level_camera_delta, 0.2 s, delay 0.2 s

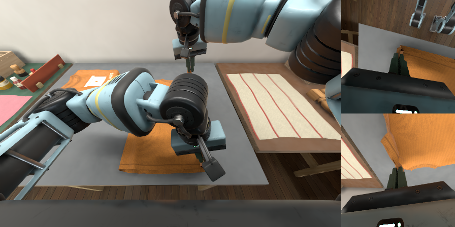R 84 262 447, 20 96 19, -98 20 0, 3. L 92 330 100, 33 93 -15, -95 33 -2, 3. Base. Head 0 52. Camera 393, 0 79 61, 100 0 0

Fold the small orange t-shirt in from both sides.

R444514498503481493497 L479503500500499490502 E500499
